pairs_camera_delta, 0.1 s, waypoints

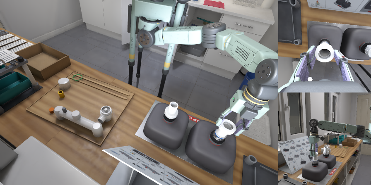R 332 120 562, -8 69 72, -92 -32 22, 54. Base. Camera 659, 7 -69 -72

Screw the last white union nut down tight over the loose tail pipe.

position x=-1 y=+9 z=+9 rotation rx=-0.1 ry=+0.0 rz=+0.0 grip=-10 | base forward=+0 left=+0 turn_left=+0.0
